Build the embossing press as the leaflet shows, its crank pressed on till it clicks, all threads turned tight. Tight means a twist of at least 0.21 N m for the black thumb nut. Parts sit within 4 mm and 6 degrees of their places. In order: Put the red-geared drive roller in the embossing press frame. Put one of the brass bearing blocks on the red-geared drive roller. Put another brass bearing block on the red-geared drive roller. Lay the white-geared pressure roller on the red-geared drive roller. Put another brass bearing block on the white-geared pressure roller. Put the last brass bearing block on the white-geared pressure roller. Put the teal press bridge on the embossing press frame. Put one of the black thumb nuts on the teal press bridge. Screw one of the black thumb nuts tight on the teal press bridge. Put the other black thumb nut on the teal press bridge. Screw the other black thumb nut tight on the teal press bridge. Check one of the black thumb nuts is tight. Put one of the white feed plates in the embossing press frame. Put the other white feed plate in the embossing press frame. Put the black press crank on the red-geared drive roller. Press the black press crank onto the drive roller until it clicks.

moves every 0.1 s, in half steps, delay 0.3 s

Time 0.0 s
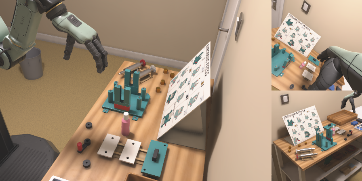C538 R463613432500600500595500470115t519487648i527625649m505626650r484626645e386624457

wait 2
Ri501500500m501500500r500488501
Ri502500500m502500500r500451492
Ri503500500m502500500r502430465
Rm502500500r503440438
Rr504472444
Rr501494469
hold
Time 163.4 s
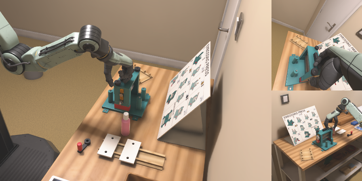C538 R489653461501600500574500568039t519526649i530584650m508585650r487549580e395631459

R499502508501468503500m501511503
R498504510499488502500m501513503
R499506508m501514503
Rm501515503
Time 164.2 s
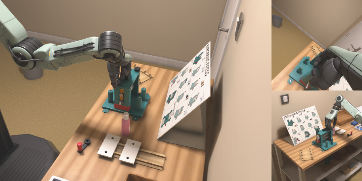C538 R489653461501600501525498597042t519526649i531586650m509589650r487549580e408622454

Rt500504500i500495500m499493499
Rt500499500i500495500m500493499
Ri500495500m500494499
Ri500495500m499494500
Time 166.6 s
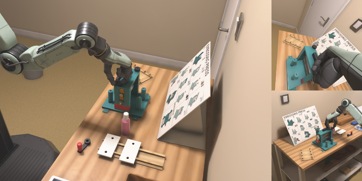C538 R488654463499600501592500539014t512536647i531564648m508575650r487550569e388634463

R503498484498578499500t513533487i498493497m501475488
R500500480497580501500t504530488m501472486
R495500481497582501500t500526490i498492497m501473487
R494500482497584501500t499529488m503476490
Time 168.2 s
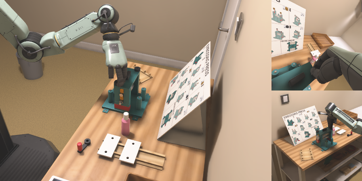C538 R491652461502600501524500403000t531552645i528563650m513572652r486551568e400629480

R490508502t487472505i499520500m500516499
Rt485470504i499516500m500514500r500499506
Rm499505500
Rt497497500m499500500
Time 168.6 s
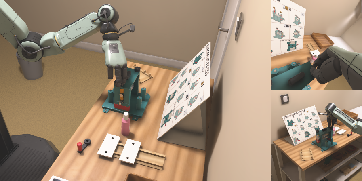C538 R490653461501600500524500403004t532550644i532571650m508576649r487550574e400629480

Rt501503500
hold
hold
R500496500t501501500
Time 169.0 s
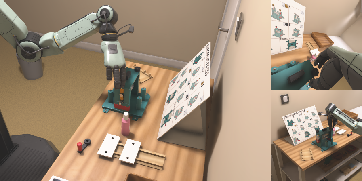C538 R489653461500600500523500403047t518521648i531587650m508588650r487549579e399629480

R500492500
R500480500501500494500
R499468502499498487500
R500464511497492477500
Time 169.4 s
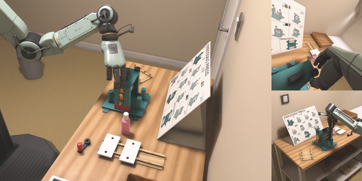C538 R489653461500600500523500403043t519525649i531587650m508587650r487549579e399629480

R507468520494482467500
R518480534493468465500
R530492547491456470500
R542500559490446483500
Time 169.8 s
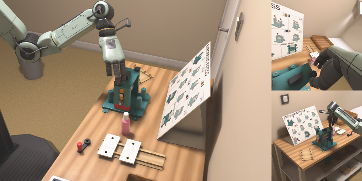C538 R490647462510599499526497403043t519525649i531587650m508587650r487549579e396631480

R550502567488440497500
R552502566488440512500
R552502561490444524500
R546504550491454531500
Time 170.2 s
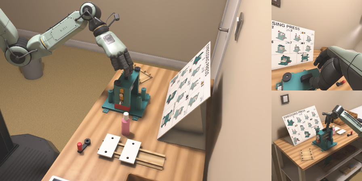C538 R497644472530595500553483417043t519525649i531587650m508587650r487549579e385636480

R536510539493464532500
R522520525496478524500
R512528514497488516500
R504530506
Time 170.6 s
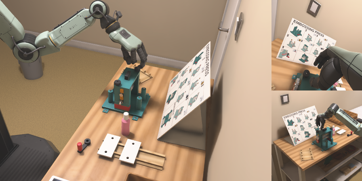C538 R507645485514599501584489446043t519525649i531587650m508587650r487549579e396631482

R502526501
R500518500
R500510500
hold
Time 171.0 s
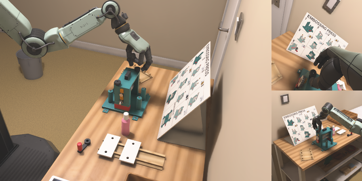C538 R510650489500600499590500456043t519525649i531587650m508587650r487549579e403627484

hold
hold
Rt500503500i500497500m500497500
Rt500504500i500496500m500495500
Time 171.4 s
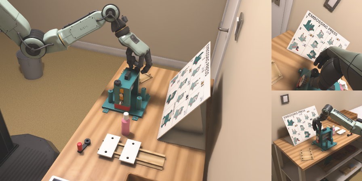C538 R510653489500600500590500456043t519525649i531587650m508587650r487549579e402627483

Rt500504500i500496500
Rt500504500i500496500m500495500
Rt500504500i500496500m500495500
Rt500504500i500496500m500495500
Rt500504500i500496500m500495500
Rt500504500i500496500m500495500
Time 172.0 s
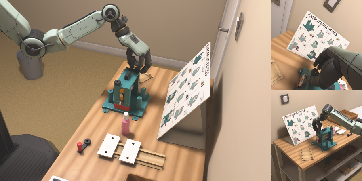C538 R510653489500600500590500456033t520529649i531582650m508582650r487549579e402627483

Rt500504500i500496500m500495500
Rt500499500i500496500m500495500
Ri500496500m501500500
Ri500496500m500501499
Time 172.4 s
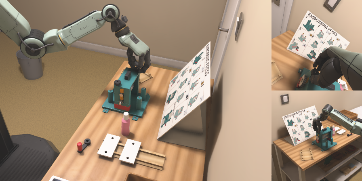C538 R510653489500600500590500456024t520534649i531577650m508575650r487549579e402627483

Ri500495500
Rt500508498i500498499m500495498
Rt501520495i499493497m500489497r500500497
R498500499i498493497r500500496
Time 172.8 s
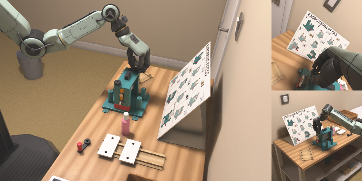C538 R510653489500600500590500456022t520532649i531573650m508574650r487549579e402627483

R498500499500510500500t502520494i498491497m499490496
R500500500502530501500t502523493i498489497m499488495r500500497
R500500500501550503500t502525492i498488496m499487494r500500497
R501500498499566502500t504524492r500500497
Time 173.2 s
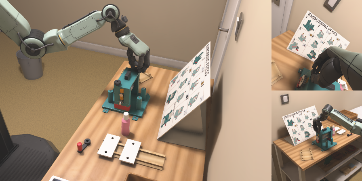C538 R510653489500600500590500456018t520535648i531572649m509573650r487549577e401627483

R498500499498576499500t507528490i497488495m499485493r500500497
R497498497498580499500t511532488i497487495m499483492r500501497
R495498496499572502500t515535486i497486494m498480490r500501497
R496498498499560502500t517534487r500501497
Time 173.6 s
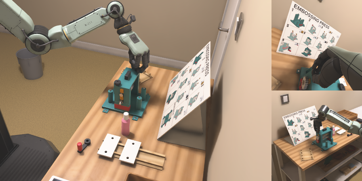C538 R510653489500600501570501428016t514536648i531570649m508573650r487549573e407623488

R500498500500540500500t518534487i496485494m499483492
R502496501500518500500i495483493m500487494r499501498
Rt520533487r499502499
hold
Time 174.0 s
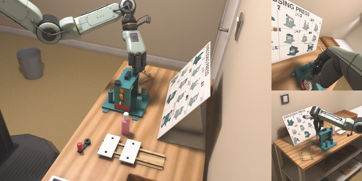C538 R509654489500600500524500403012t510539647i532571649m507569648r487550569e417614494

Rt522533486i496482492m500486493
Rt512517496i498490497m500493497
Rt499500500i500499500m500499500r500499500
Rt500499500i499500500m499500500
Ri499501500m500500499
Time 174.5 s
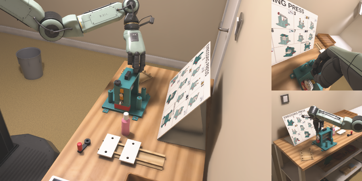C538 R509654489500600500517499401012t510539647i531572649m507569648r486552568e418612494

Rt501500500m500501500
Rt502500500i500501500
Rt502496500i500504499m500505500r500500501
Rt507492501i500509499m501511500r501498506
Rt511487501i499513499m502517500r501497508
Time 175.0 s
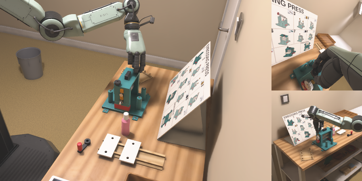C538 R509653489500600500516500401017t508536647i531574650m507571649r486551568e419611494

Rt508492501i500510500m501511500r501498508
Ri500504501m501505501r500500506
Rt501501501m500500501
Rr500500502
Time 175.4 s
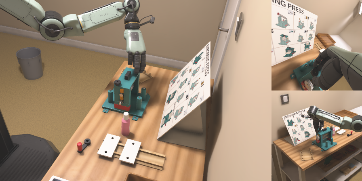C538 R510653489500600500516500401034t515529648i531582649m508582649r487549573e419611494

Rr500500501
Rt501500500
hold
hold
R500498500t500497500i500503500m500503500
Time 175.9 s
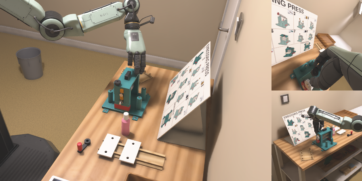C538 R509653489500600500516500401042t519525649i531586650m508587650r487549579e419611494

R500492500t500494500i500507500m500506500
R498480499502500496500t500491500i500510500m500509500
R495470496502498490500t500489500i500511500m500510500
R488468488501490483500t500488500i500511500m500511500
R482470481499484478500t500488500i500511500m500511500
R475478472497478477500t500489500i500511500m500511500
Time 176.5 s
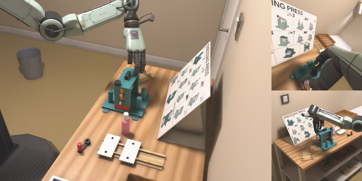C538 R509650489502600500516500401057t519519649i531595650m508594650r487549579e419612494

R466488462496472479500t500489500i500511500m500511500
R462496458493468480500t500489500i500510500m500511500
R458498450490462483500t500489500i500510500m500511500
R453500441487454486500t500489499i499507500m500511500
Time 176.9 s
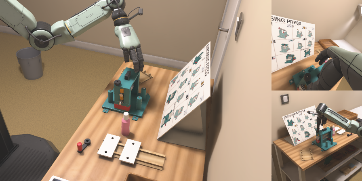C538 R506644484518598501530495405085t519504649i531609650m508608650r487549579e408622491

R450502433484450487500t500492498i499506499m500509499
R450502429482448490500i500505499
R453502428479448493500i500504499m500502500
R459502433478452495500
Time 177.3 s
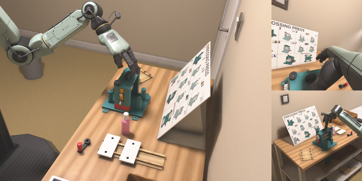C538 R496644472530595501557483419113t519490648i531621650m508622650r487549579e387635481

R465502439480456496500
R469502441481458498500
R472504443480460500500
R475504441482460501500
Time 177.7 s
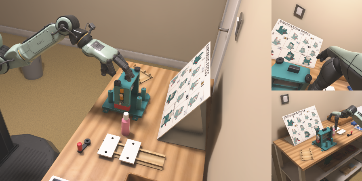C538 R487644457534594499581470450115t519487647i531626649m508626650r487549579e367641473

R477504442482460501500
R480504444481460503500
R485506444481458505500
R486506440480456507500
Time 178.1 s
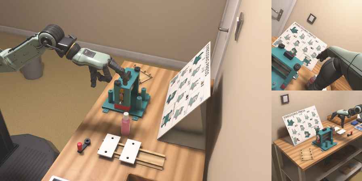C538 R481644444535594497592465483115t519487647i531626649m508626650r487549579e360643470

R489510434479452508500
R492514431476448510500
R499520432477442512500
R504526434478440515500
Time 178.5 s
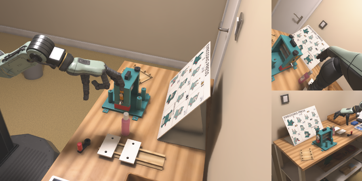C538 R477646431533594494593468519115t519487647i531626649m508626650r487549579e364642464

R510534441482442516500
R514540452485446515500
R518542464489452515500
R518544477494458515500
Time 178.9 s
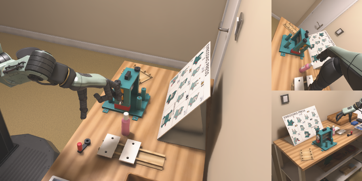C538 R477651416528596492577483562115t519487647i531626649m508626650r487549579e377636450

R520546484496464516500
R518548488498468514500
R517546492499474513500
R513546495500480511500
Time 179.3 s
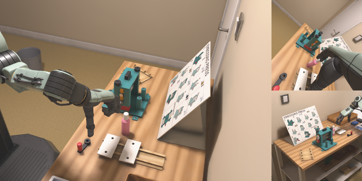C538 R480661409520598494551495586115t519487647i531626649m508626650r487549579e391626437

R512548497500482511500
R509546499499486508500
R506542501498492504500
R503528499499496502500
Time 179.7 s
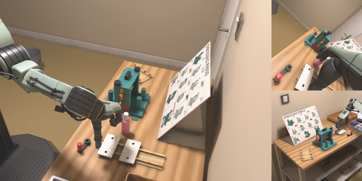C538 R483672407511599497534499594115t519487647i531626649m508626650r487549579e402617431

R503512499
R500504500
hold
hold
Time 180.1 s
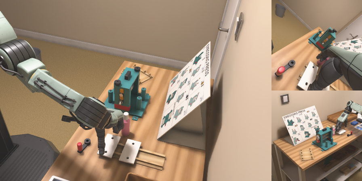C538 R485679407508600497528500596115t519487647i531626649m508626650r487549579e408611429

Rm500499500
Ri497500500m499484499
Ri493500500m498453487
Ri491500500m499435460
Ri492500499m500447445
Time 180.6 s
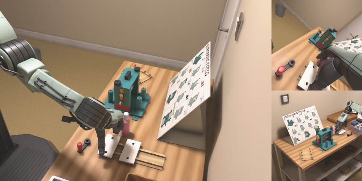C538 R484680407508600497528500596115t519487647i531626649m508625650r487549579e408611429

Rm502474456
hold
Rm500499493
Ri500503499m500500497
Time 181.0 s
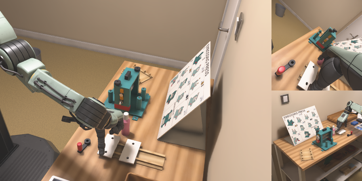C538 R484680407508600497528500596083t519487647i521624649m507555603r487549579e408611429

hold
hold
hold
hold
hold
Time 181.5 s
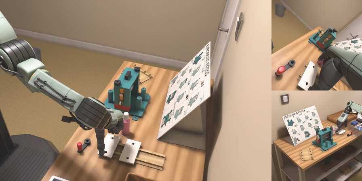C538 R484680407508600497528500596081t519487647i520623649m508552590r487549579e408611429

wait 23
R500502500
R500508500
R500516500
R500524500
R500528500
R503526499
R503520499
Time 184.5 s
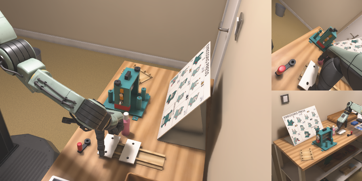C538 R484682407508600497528500596081t519487647i520623649m508552590r487549579e408610428

R500516500
R499512502
R500504500
hold
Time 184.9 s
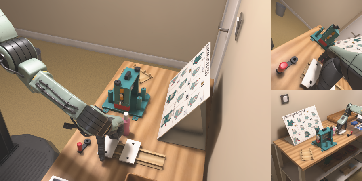C538 R485687407508600497528500596081t519487647i520623649m508552590r487549579e410608427

hold
R500500500
hold
hold
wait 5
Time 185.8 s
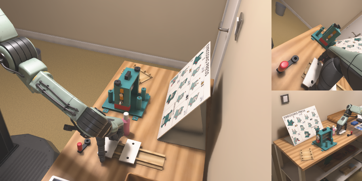C538 R485689407508600497528500596081t519487647i520623649m508552590r487549579e410608427

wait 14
Rt501506502i500498501
Rt501510502i500495501
hold
Rt500506500i500495500
Rt500501500i500495500
Rt500502501i500497501
Rt500507502i500495502m500500497r500500498
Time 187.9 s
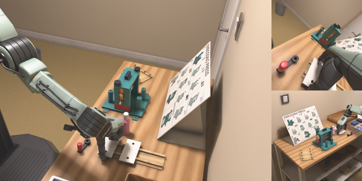C538 R485689407508600497528500596070t520496649i520618650m508552590r487549579e410608427

Rt500512502i500492502m500499496r500500496
Rt500510501
Ri500491502m500500496r500500496
R500496500m500500496r500500497
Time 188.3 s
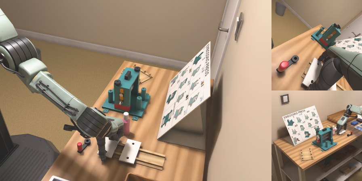C538 R485689407508600497528500596069t520497649i520617651m508552588r487549578e410608427

R500486500m500500496r500500497
R499476502m500500496r500501497
R500456504501500498500
R501434507500500496500m500500496r500501497
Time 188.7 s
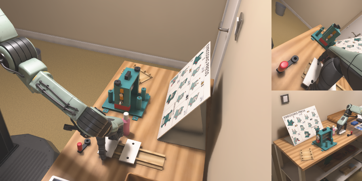C538 R485688407508600497528500596068t520497649i519617651m508552583r487549573e410608427

R504420510498500495500
R506414516497500492500m500501497r500501497
R508408521496500490500
R511398526497500488500
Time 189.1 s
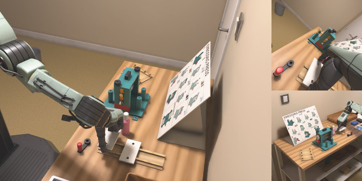C538 R485677408511599497528500596068t520497649i519616651m508552579r487550570e407612429

R516390535496500485500m500501499r499501499
R523392549496500485500
R530404563497500486500
R541428578499500487500
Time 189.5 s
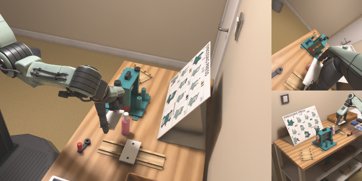C538 R488655413520598493528501596068t520497649i519616651m508553576r487551568e404617433

R548454592501500487500
R555488602504500491500
R557516605
R556542602506500502500
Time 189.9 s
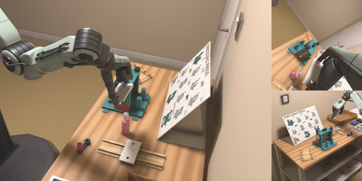C538 R495636428530595490529501596069t520497649i519616651m508554576r486552567e406618439

R554558597507500509500
R551566585506500516500
R546568576505500519500
R536568563504500521500
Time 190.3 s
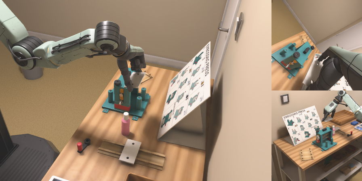C538 R508641450530595493529498596069t520497649i519616651m508554576r486552567e410618449

R526566550504500521500
R516560535502500516500
R503552519501500509500
R494542508
